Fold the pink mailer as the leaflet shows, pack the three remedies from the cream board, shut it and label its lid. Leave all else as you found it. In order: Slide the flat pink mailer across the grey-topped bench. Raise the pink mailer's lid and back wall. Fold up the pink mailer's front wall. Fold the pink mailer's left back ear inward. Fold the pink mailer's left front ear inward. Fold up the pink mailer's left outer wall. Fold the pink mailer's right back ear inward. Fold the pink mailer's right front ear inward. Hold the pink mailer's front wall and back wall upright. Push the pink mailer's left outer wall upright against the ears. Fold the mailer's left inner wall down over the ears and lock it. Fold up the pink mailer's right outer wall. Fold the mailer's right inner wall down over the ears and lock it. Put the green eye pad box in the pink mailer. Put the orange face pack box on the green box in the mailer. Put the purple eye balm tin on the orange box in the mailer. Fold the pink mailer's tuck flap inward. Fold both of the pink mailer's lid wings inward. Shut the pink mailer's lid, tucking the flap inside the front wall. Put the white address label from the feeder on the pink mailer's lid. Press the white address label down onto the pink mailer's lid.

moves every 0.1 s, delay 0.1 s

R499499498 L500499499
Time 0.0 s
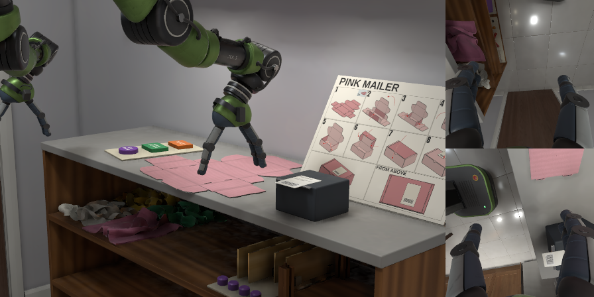C512 R503590638500600499587500549126t500425646i512574647m488574647e467508581 L360591734500600500413500451126t500575645i512426647m488426647e375527656

R500497499 L500497499
R500491499e501490502 L500491499e500492501
R500486499e501485502 L499486499e500487501
R499486498e501483502 L499486498e500485501
R499491498 L499491498
hold
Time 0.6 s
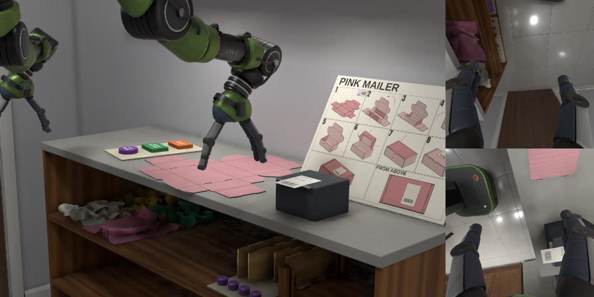C512 R503587638500600499587500549126t500425646i512574647m488574647e467505581 L360588734500600500413500451126t500575645i512426647m488426647e375524656

hold
hold
R503502497503500499500t500502500i500498500m500498500 L515501502502504498500t500497500i500503500m500503500
R508504495507499497500t500511500i500489500m500489500 L531503504504508495500t500489500i500511500m500511500
R514508493511498496500t500512500i500488500m500488500 L554506507507513492500t500488500i500512500m500512500
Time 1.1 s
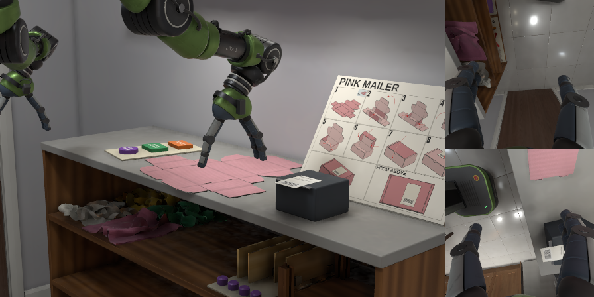C512 R503586638500600500587500549126t500425646i512573647m488573647e467504581 L361587734500600500413500451126t500575646i512427647m488427647e375523656

R518510491514497494500t500511499i500489499m500489499 L570508508508516489500t500489500i500511500m500511500
R520511489516497493500t500510499i500490499m500490499 L581508505508518487500t500498500i500501500m500501500
R521511486517496492500t500511500i500489500m500489500 L586508501508519486500t500489501i500508501m500508501
R520508484517495492500t500512500i500488500m500488500 L587506494506519485500t500499500i500501500m500501500
R519505480517495492500t500513500i500487500m500487500 L587505488505518485500t500489501i500509501m500509501
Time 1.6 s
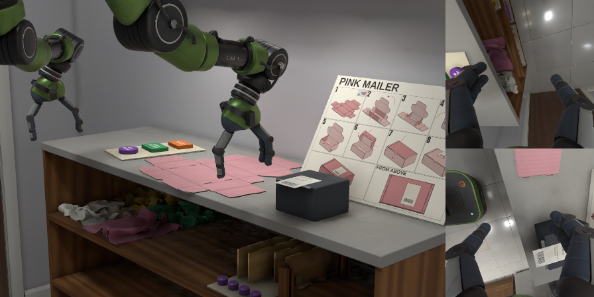C512 R510591635507598518585484551096t500443645i512556646m488556646e465511571 L388590737515599508405516472105t500561646i512439647m488439647e380524653

R516503477516494491500t500512500i500488500m500488500 L586504481504517484500t500502499i500500499m500500499
R515501474515493490500t500512500i500488500m500488500 L585503475503517484500t500494500i500504500m500504500
R513500472514492489500t500512500i500489500m500489500 L583501470502516484500t500504499i500497499m500497499
R512499471513492489500t500506500i500495500m500495500 L581500466501516484500
R509499469512492488500i500498500m500498500 L579499460500515485500
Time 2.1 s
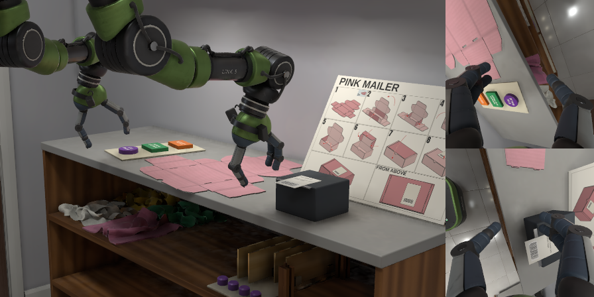C512 R517592627516590540577463552060t500461646i512538647m488538647e458520557 L423592730536593507407536496093t500555646i512445647m488445647e384525648

R507499468512492488500t500505499i500496499m500496499 L577498455500515485500
R505500466511491487500t500514497i500489498m500489498 L574497450499515485500
R503500465510491487500t500503500i500498500m500498500 L571496447498515484500
R500501464509490486500t500498501 L567495443497514485500
R497501464508490485500 L564495439496514485500
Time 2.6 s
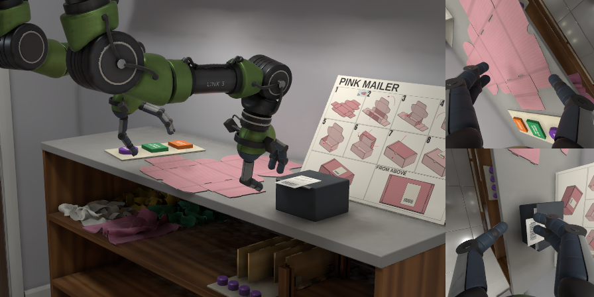C512 R521592615524579556563443553040t500472644i512529645m488529645e447525544 L454592712554584497417554514100t500559646i512442647m488442647e386526643

R494501463507490485500 L560493436495514485500
R492501463505490485500t500498500 L557492432494514486500
R490500462504490485500 L552491429493513486500
R488499464503490485500 L547490428492513487500
R488498469502491486500 L538491436493511489500
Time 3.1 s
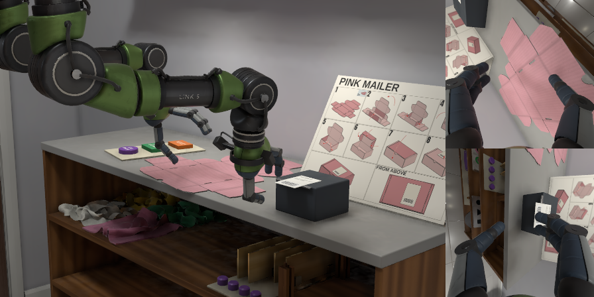C512 R519592601530568567542427555050t500466645i512533646m488533646e433527534 L479589686567572480433570524100t500559646i512442647m488442647e387526639

R490498476502493489500 L528492449494509491500
R493498485501496493500 L517495467
R497499492
hold
hold
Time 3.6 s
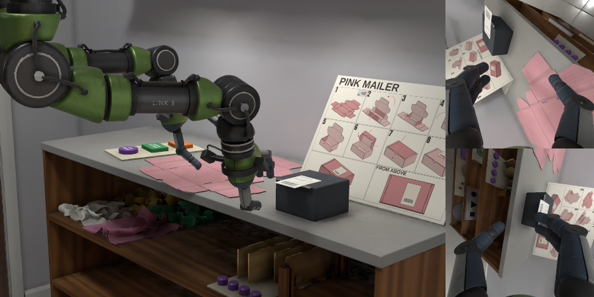C512 R515591592533562572526421556051t500466645i512533646m488533646e423527530 L490587667571562468443578526100t500559646i512442647m488442647e387526636

hold
hold
hold
hold
R498499499 L498499499
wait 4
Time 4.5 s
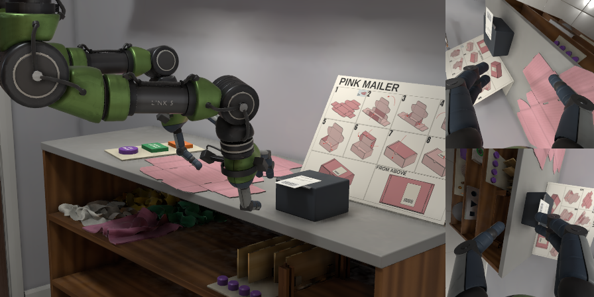C512 R515591591533562572526421556051t500466645i512533646m488533646e423527530 L490586667572562468444579526100t500559646i512442647m488442647e387526636

B505504503
B513512507
B522522512
B529530517
B537537522
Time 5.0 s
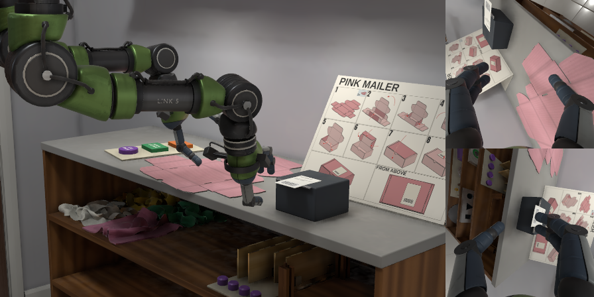C512 R517591601531561573524421556051t500466645i512533646m488533646e425527537 L490586676572562470443578525100t500559646i512442647m488442647e388526642

B542542525
B546545527
B547547528
B547547528
B544545527
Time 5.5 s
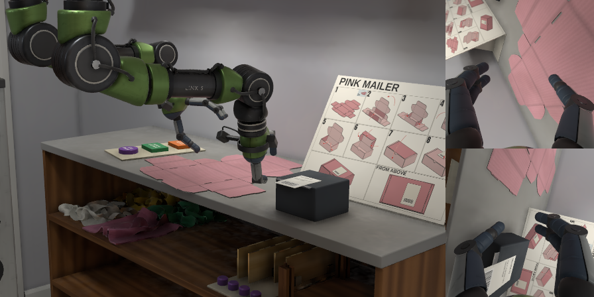C512 R522592647524562575519421559051t500466645i512533646m488533646e436527570 L488587718575562476441579519100t500559646i512442647m488442647e389526672

B541541525
B536536521
B529529517
B521521512
B512511507
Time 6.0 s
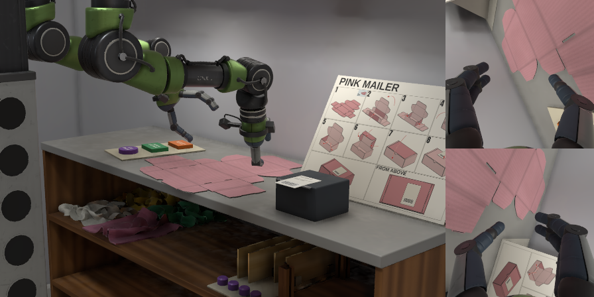C512 R522592684518562576514421560051t500466645i512533646m488533646e442527602 L482587753577562482440579514100t500559646i512442647m488442647e387526699

hold
hold
hold
hold
hold
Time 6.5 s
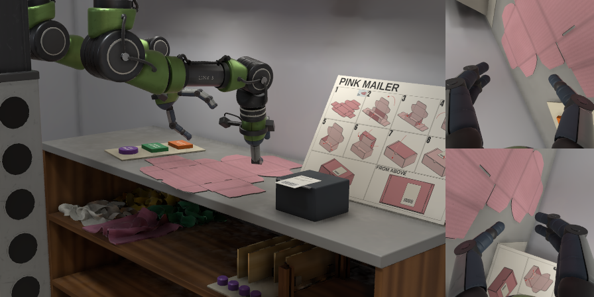C512 R522591685518561577514421560051t500466645i512533646m488533646e443527607 L482586754577562483440579514100t500559646i512442647m488442647e387527703

hold
hold
hold
hold
R499510499 L500510499500501500500
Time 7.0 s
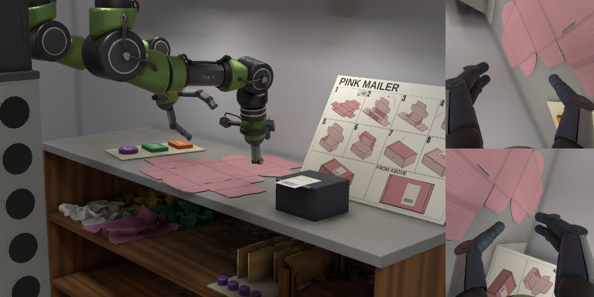C512 R522591686518562577514421560051t500466645i512533646m488533646e443527607 L482587755577562483440579514100t500559646i512442647m488442647e387526704

R499522501500501500500 L502522502500502500500
R499533502 L502533504
R499537502 L502537503
R499531500500501500500 L500531501
R498523499 L499522499
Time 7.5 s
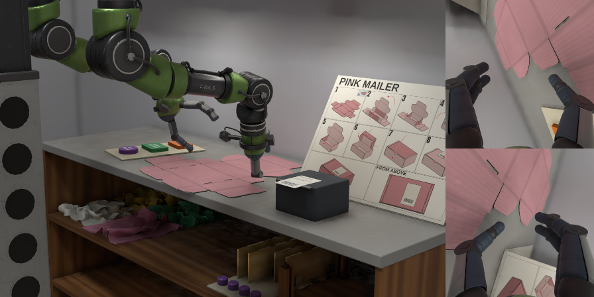C512 R522602687518562577515421560051t500466645i512533646m488533646e445527608 L483597756576562481440579515100t500559646i512442647m488442647e390526706

R498514498 L498514498
R499510498 L498510499
R499506499 L499506499
Lt500503500
Rt500496501 Lt500505499
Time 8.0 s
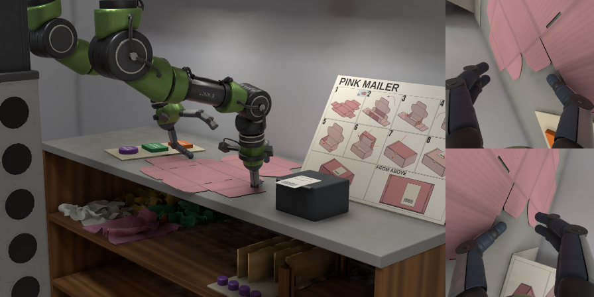C512 R521607686519561577515421560047t500469645i512533646m488533646e447527609 L482601756576562482440578515096t500555646i512442647m488442647e391525707

Rt500495501 Lt500507499
Rt500494501 Lt500508499
Rt500493501 Lt500509499
R498501500t500492501 L498501497t500510499
R495499498 L493499495t500510499
R489498495501498500500t500491502 L483499490499498499500t500511498
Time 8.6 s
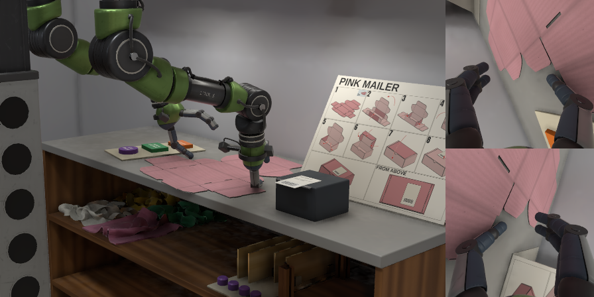C512 R521607686519562576515421560047t500469645i512533646m488533646e447527609 L483601756576562482439578515096t500555646i512442647m488442647e391525708

R480498491501495500500t500491502 L469499483499496499500t500511498
R473498487500493500500t500491501 L458500477499493499500
R469499484500492500500t500491501 L453500473500492499500t500510498
R468500484500492500500 L452501471500492500500t500510498
R469501483500492500500 L453502471500492500500
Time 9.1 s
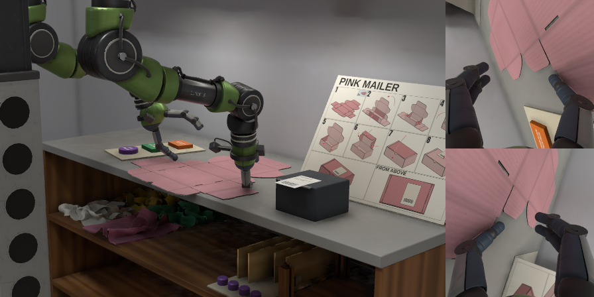C512 R514606683514562578510421561051t500465646i512533646m488533646e442527606 L470600749578562487439579511100t500559646i512442647m488442647e381527698

R473502485500493500500 L459502473499494500500
R479502487 L467502478499495500500t500508498
R485502490t500494500 L478502484
L487502490
R495502496500499501500t500495500
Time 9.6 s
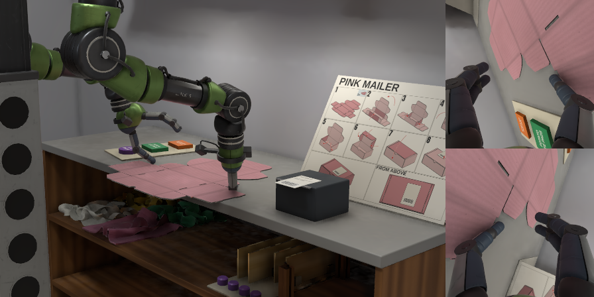C512 R505605678508561578505421561051t500465646i512533646m488533646e435526601 L457600741578562493439579507101t500560646i512442647m488442647e368527684

hold
hold
hold
R498488500t500501500i500496500m500496500 L500493499499500499500
R493478501498498498500t500504500i500495500m500495500 L502485502499501498500t500507497
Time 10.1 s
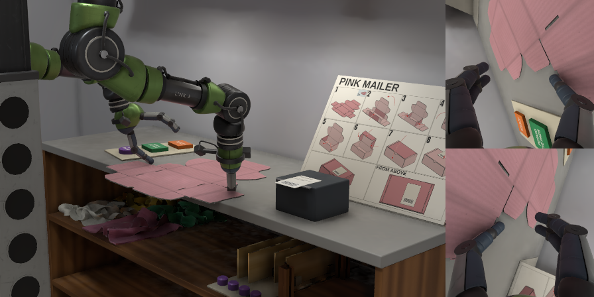C512 R505606678507561579505421561051t500465646i512533646m488533646e434526601 L456600741578562493439579507101t500560646i512442647m488442647e367526683

R472477504493491493500 L507483508498505495500
R448485505487483487500t500505500 L512486514497510491500t500498500
R431495506483478484500t500506499i500496500m500496500 L514492517496512489500t500494502
R426500506482477483500t500501500i500500501m500500501 L514496518496513488500t500494502
R427503505482477483500t500501500i500500501m500500501 L514498517496513488500t500495501
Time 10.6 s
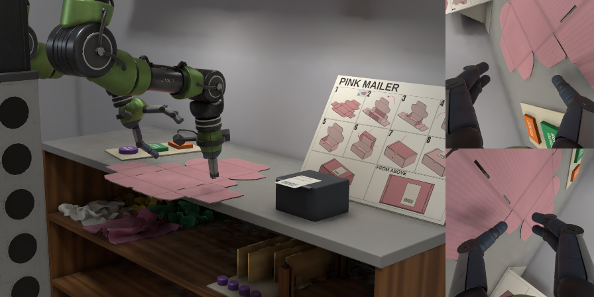C512 R489600679503572569484432571039t500471645i512527646m488527646e431524591 L460595744582554483447584509104t500563644i512442647m488442647e371527686

R427505505483476483500t500499500i500501500m500501500 L515499517496513488500
R427505506483476483500 L515499517496513488500
R425505506482476483500 L515500518496513488500
R429507506483477484500 L515500518496513488500
R441514505486481487500 L516499519496513487500
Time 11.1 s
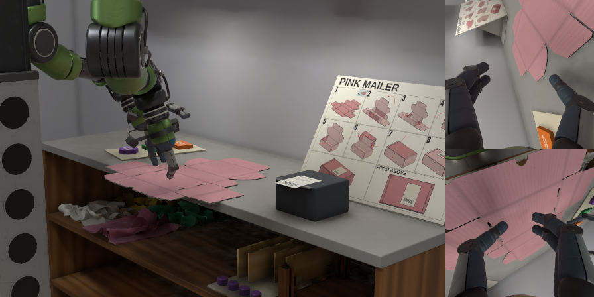C512 R459602681503587550447459574040t500471645i512528647m488528647e448523582 L466595751585538464464593512100t500559645i512442647m488442647e380527699

R458520503490486491500 L517500519496513487500
R475522501 L520503520495512486500
R488520500 L521506520494510486500
R496515499 L521508517494507488500
R499511499 L517509513495503491500
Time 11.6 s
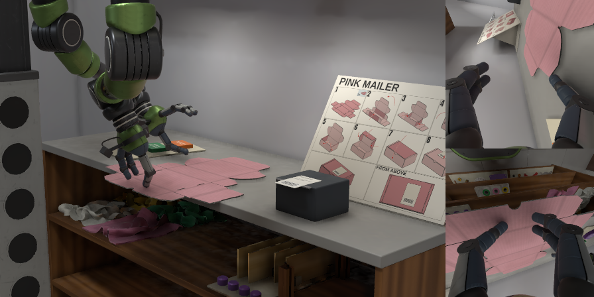C512 R446610683506591541433474569040t500471645i512528647m488528647e455526594 L474596759584518448485598509100t500559645i512442647m488442647e392522720

R499507499 L511506506497501495500
hold
L501501499
Rt500500501
hold
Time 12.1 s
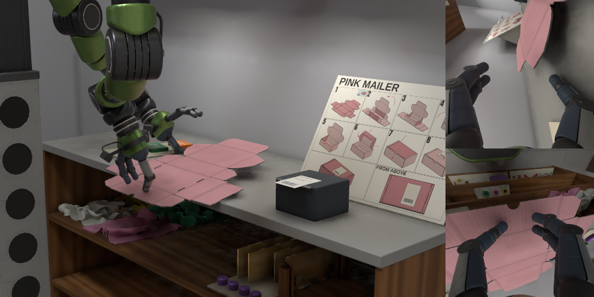C512 R446612683506591541433473569040t500471645i512528647m488528647e455526595 L478598761584510446491599506100t500559645i512442647m488442647e402513737

hold
hold
hold
R500500499t500499500 L504499492
L509499485
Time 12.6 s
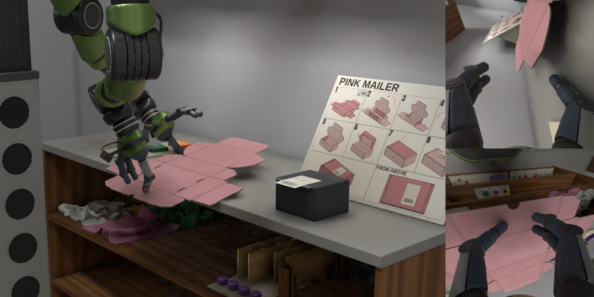C512 R446612683505591541433473569040t500471646i512528647m488528647e455526595 L478598761584511446491599506100t500559645i512442647m488442647e403512738

L517498476500499500500
L522497471
L526495467
Rt500499499 L527493467
L524492472
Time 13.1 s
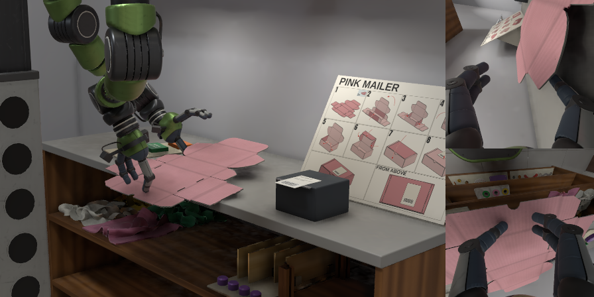C512 R446612682505591541433473569040t500471646i512528647m488528647e455526595 L486597752584511447491599506100t500559645i512442647m488442647e401518728

R500498499 L519493478
R499490499 L511495486
R500481499500500498500
R509479504503500493500t500500501
R521482511506501487500
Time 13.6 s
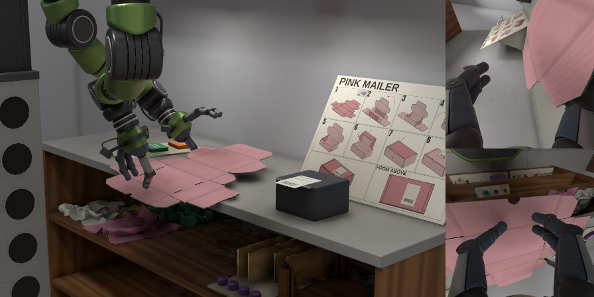C512 R446609682506591541432474569041t500470645i512528647m488528647e455526594 L492595745584511447491599506100t500559645i512442647m488442647e401520721

R532489517509502483500
R537494520510503480500t500501500
R539498521511503480500
R537501520511502480500
R529507516511501483500 L500499499
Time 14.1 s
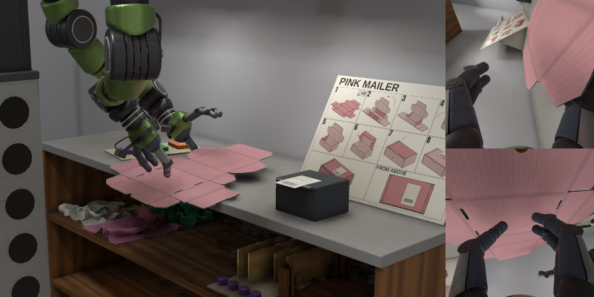C512 R460605690528582550429482568040t500471646i512528647m488528647e454526595 L492595745584511447491599506100t500559645i512442647m488442647e401520721

R520514511511500487500
R510517505508499492500
R504515502 L499498499
R501512500 L498490498500503500500
R500510500 L495480496500507500500t500500501
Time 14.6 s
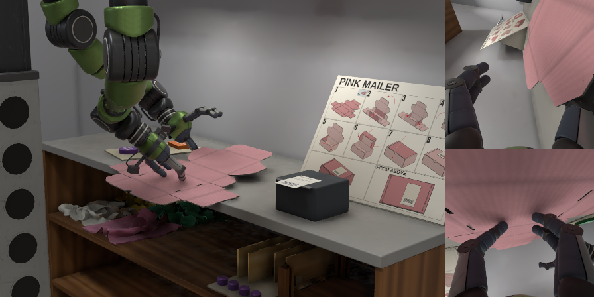C512 R467609694539571559426486566040t500471645i512528647m488528647e453527599 L492595745584511447491599506100t500559645i512442647m488442647e401520721

Rt500499500 L492467493500512500500
L488457490500517500500
R500507499500500501500t500499501 L483451486500519500500
L479450482500519499500
L473454477500516499500t500497501
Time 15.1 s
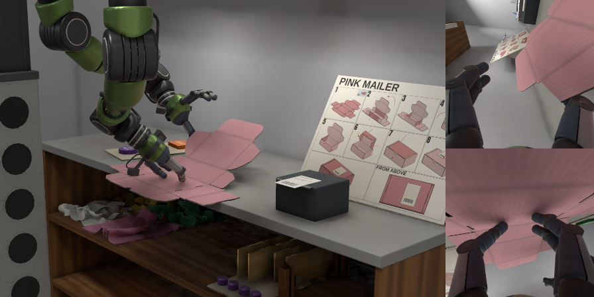C512 R467610694540570559426486566040t500471645i512528646m488528647e453527600 L488581741573511432492599508102t500561645i512442647m488442647e398522718

L468458474500511499500
L464464469499507500500t500496500
Rt500498502 L460471466
L458482464t500497500
Ri500500501 L457494463
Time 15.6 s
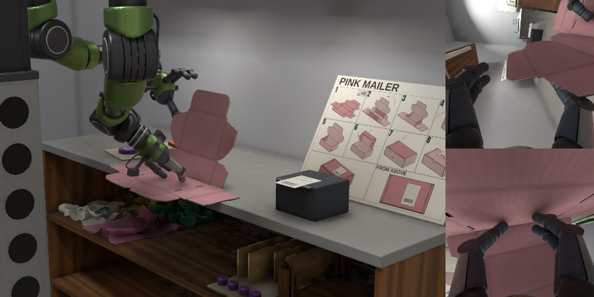C512 R467610694541569559427486566039t500472645i512528646m488528647e453527600 L474566730564511424493599509100t500559645i512442647m488442647e387526707

L458509464
L461524467
Rt500497501 L467537472t500501500
L473544477
L480542483t500502500
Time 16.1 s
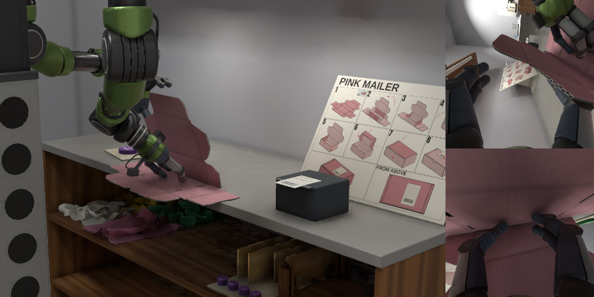C512 R467610694541569559427486566039t500472646i512528647m488528647e453527600 L458572717563511423493599508097t500556646i512442647m488442647e375527692

Rt500497501 L487535488t500503500
L493523493
Rt500497501 L497511498t500503499
Ri500501500 L503496505
L508484514t500504499
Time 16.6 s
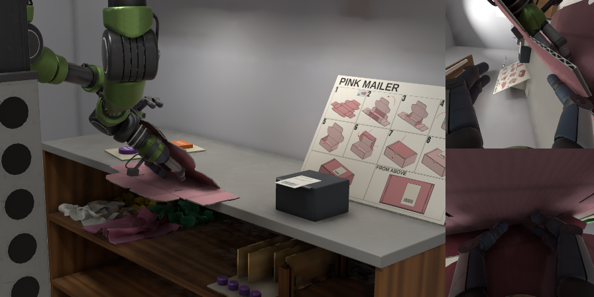C512 R467610694541569559426486566040t500471646i512527647m488528647e453527600 L454583713563510423494599508097t500556646i512442647m488442647e374527689

L515475528t500504499
L519473540t500503499
Rt500496501 L520479551
L518488556
Ri500501500 L513499559
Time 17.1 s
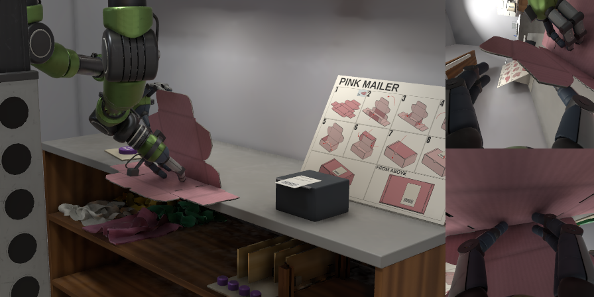C512 R467610694541569559427487566040t500471645i512528647m488528647e453527600 L460575726563511423493599508102t500561645i512442647m488442647e379527697

R500505499 L505507558501500501500t500499501
R500498499499500503500 L490518551502500502500t500498501
R501490499496500505500 L474524539503499502500
R502488499490501509500 L463524512503499502500
R502489500484502513500t500499500 L458520486
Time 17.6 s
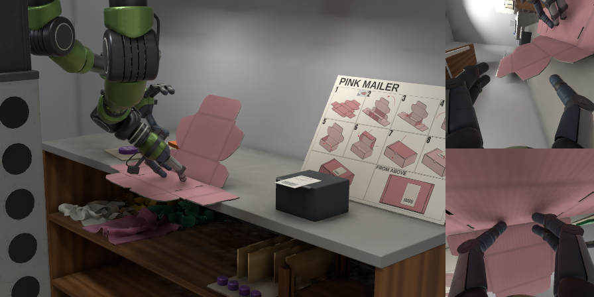C512 R467609694539572557427486567043t500468646i512528646m488528647e453527600 L458580747563512424492599509101t500560645i512442647m488442647e388525715

R502493499480503516500t500502499 L456516466502500502500
R502496500477503517500t500503499 L456513459
R503498500476503517500 L457513458
R504499502476503518500i500499500 L457513458501500501500
R504500502475503518500 L458514459
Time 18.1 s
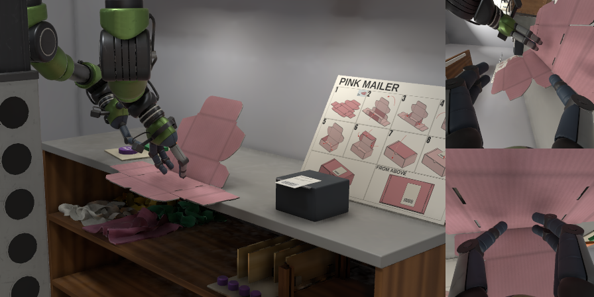C512 R468607693522592532432491573041t500470645i512528647m488528647e450527605 L440587735563515424490599512101t500560646i512442647m488442647e380527702

R504500501476503517500 L457514458501501500500
R503503500479502515500 L457514458501501500500
R502507499483502512500 L458515458
R501510499 L464523461501500501500
R501511499 L471533467
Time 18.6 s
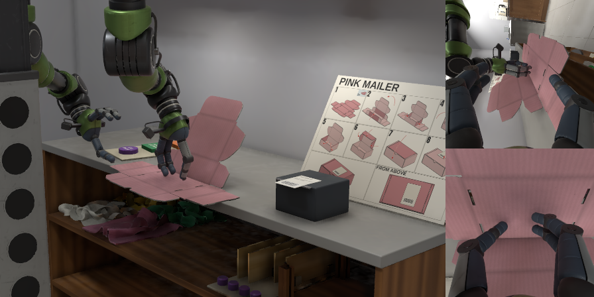C512 R469609693502600503436499577040t500471645i512528646m488528647e450527621 L423593719563517424490599513101t500560646i512442647m488442647e375527684

R500510499498500501500 L481536475
R500508500 L489533483
R500507500 L495522491
Ri500501500 L498512496
hold
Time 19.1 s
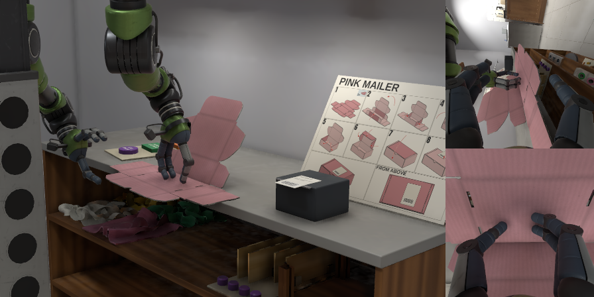C512 R468611693500600500436500577040t500470645i512527646m488527646e451526626 L416605710563517424489599513101t500560646i512442647m488442647e375527681

Ri500502501
Rt500502500i500499500m500499500
Rt500505499i500497500m500496500
Rt500509498i500494499m500494499
hold
L502500501
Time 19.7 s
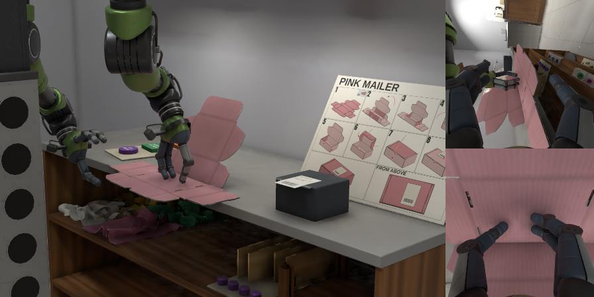C512 R468611694500600500436500577035t500474644i512525645m488525645e451526626 L416605710563517424489598513101t500560646i512442647m488442647e375527682

Rt500502500i500498500m500498500
Rt500499501i500500501m500500501
Rt500498501i500501501m500501501
Rt500497502i500502501m500502501
Rt500496502
Rt500495502i500503501m500502501
Rm500503501 L504500496500501500500
L510500489500502500500
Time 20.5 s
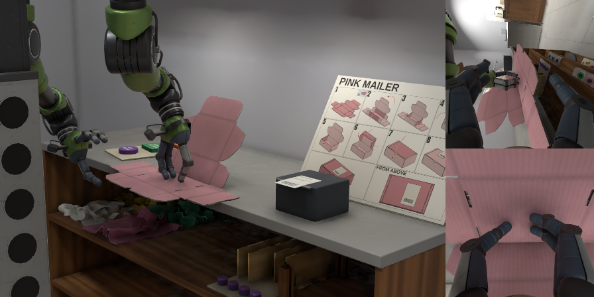C512 R468611694500600500436499577030t500478644i512524645m488524645e451526626 L417605711563517424489598513101t500560646i512442647m488442647e375527682

Ri500503501 L518500480500503500500
L526499472500504500500
L531498467500505500500
L533497464500505500500
Rt500494502 L530489470500504500500
